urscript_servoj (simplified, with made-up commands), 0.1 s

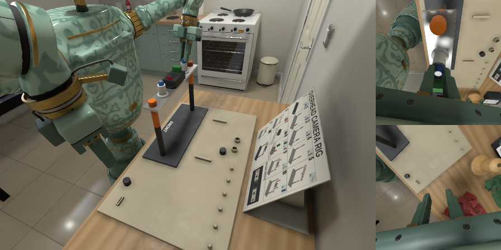R joints 125 71 -101 97 -117 124 -80, 434 -406 373, 7 12 -99, 90 -44 1, 30. L joints 122 54 -102 125 148 -90 170, 343 158 334, -9 -30 -95, 97 -25 -1, 17. Torso joints 400. Base. Camera 677 -558 632, -33 69 -64, 92 38 -5
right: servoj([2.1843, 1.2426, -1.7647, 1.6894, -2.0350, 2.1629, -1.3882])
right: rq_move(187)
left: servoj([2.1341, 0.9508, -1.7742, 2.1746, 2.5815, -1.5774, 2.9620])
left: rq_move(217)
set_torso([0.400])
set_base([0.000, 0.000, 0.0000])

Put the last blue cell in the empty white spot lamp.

left: servoj([2.1244, 0.9540, -1.7766, 2.1822, 2.5661, -1.5674, 2.9600])
left: rq_move(237)
set_base([0.000, 0.000, -0.0001])
